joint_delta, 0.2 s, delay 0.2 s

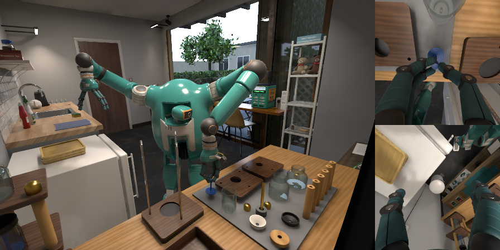R joints 75 126 -43 123 125 -99 -64, 249 -421 1158, 0 -1 -100, 0 100 -1, 126, tips 0 -75 146, 12 74 147, -12 74 147. L joints 115 55 -126 110 -79 46 21, 421 193 866, 0 0 -100, 71 -71 0, 3, tips 0 9 146, 12 -11 146, -12 -11 147. Torso joints 480. Base. Camera 1114 211 1315, -95 -14 -28, -14 99 -5

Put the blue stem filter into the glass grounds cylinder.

R498497500500499500502500 L568570541490593605407497t500494498i500504499m500505498 B500500500
